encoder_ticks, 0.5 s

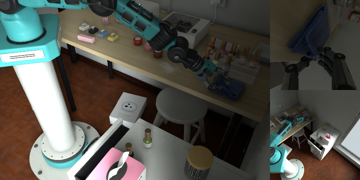R joints 28 81 49 -6 -2 -32, 763 -360 802, 75 -28 -60, 66 24 71, 10, tips 0 -12 122, 19 12 123, 0 13 123, -19 12 123. Camera 325 -959 1389, 12 73 -68, 98 -18 -2
2366,2966,2603,1982,2022,1685,10,0,-12,122,19,12,123,0,13,123,-19,12,123

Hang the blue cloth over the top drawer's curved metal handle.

2367,2966,2603,1982,2022,1685,0,0,-3,122,19,3,123,0,4,123,-19,3,123
